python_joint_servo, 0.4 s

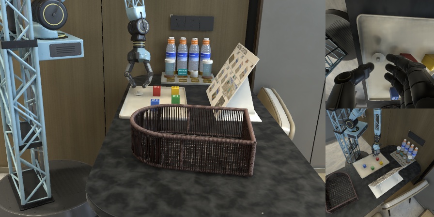R joints -5 36 -18 138 -18 11 42, 445 -141 63, -10 -22 -97, 84 -54 4, 30, tips 0 -27 176, 30 25 178, 0 26 178, -30 25 178. Torso joints 508. Base. Camera -353 -1631 523, 50 80 -33, 85 -53 2
arm.servo_j([-0.092, 0.633, -0.309, 2.412, -0.314, 0.189, 0.725])
arm.gripper.move(0.030)
arm.move_thumb(0.000, -0.027, 0.176)
arm.move_index(0.030, 0.025, 0.178)
arm.move_middle(0.000, 0.026, 0.178)
arm.move_ring(-0.030, 0.025, 0.178)
torso.move(0.508)
base.move(0.000, 0.000, 0.000)

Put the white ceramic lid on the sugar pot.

arm.servo_j([-0.098, 0.638, -0.313, 2.412, -0.314, 0.185, 0.726])
arm.move_middle(0.000, 0.025, 0.178)
